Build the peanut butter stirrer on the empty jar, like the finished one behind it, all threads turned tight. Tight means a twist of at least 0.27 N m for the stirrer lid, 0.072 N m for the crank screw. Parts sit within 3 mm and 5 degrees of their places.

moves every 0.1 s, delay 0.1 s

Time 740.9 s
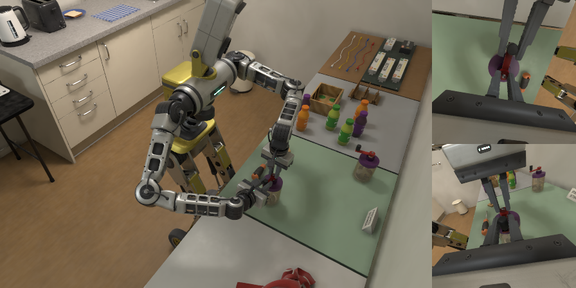C543 R545734448563524574576500435020e439714417 L552735456500600500417500555016e574683525

L500500500500442500500
L500500500500441500500
L500500500500441499500
L500500500500442499500
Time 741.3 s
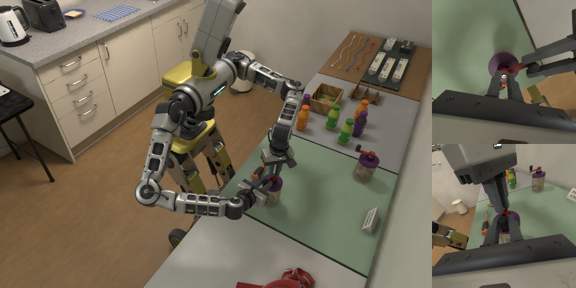C543 R545734448563524574576500435020e439714417 L552735456500600500405500470016e574684525

L499500500500442500500
L500500500500441500500e498506498
L500500499500441500500
L500500499500442500500
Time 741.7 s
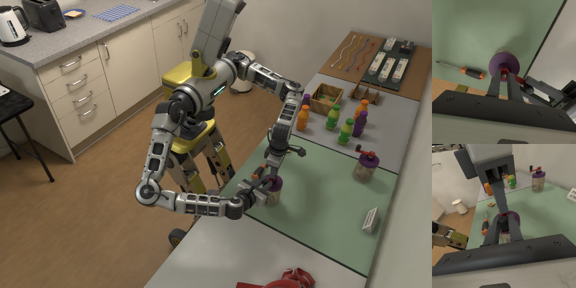C543 R545734448563525574576500435020e439714417 L552735456500600500464500407016e574685525

L500500500500446500484
L500501500500466500500
hold
L500500500
